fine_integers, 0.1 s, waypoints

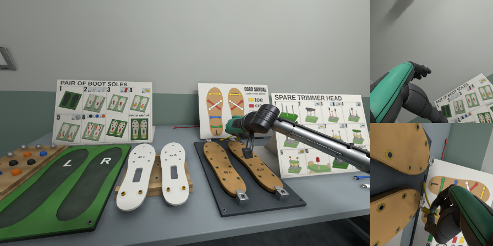R 677 -326 73, 45 -65 -62, 76 64 -11, 0, tips 18 37 107, 19 52 108, 7 45 62, -10 44 55, -22 42 51. L 474 235 454, 76 1 -66, -66 0 -76, 96, tips 15 12 123, 21 -106 124, 4 -106 125, -13 -107 122, -28 -104 102. Base. Head -8 6. Camera 235 -13 329, 91 -14 -39, -13 -99 4
67659,-32645,7342,9183,21096,-5853,0,1782,3736,10674,1896,5208,10843,658,4496,6239,-1000,4375,5523,-2188,4180,5058,47425,23549,45374,-17175,17065,-7785,9600,1511,1203,12308,2106,-10567,12423,399,-10622,12529,-1251,-10688,12155,-2811,-10441,10220,0,0,0,-1407,983

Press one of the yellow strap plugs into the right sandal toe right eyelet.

67963,-35813,6798,9208,21085,-5849,91,1886,4691,10147,2139,4283,10214,657,4501,6235,-1018,4310,5552,-2128,4100,5096,47458,23616,45354,-17180,17073,-7803,9600,1511,1203,12308,2106,-10567,12423,399,-10622,12529,-1252,-10688,12155,-2811,-10441,10219,-47,-12,3,-1396,987
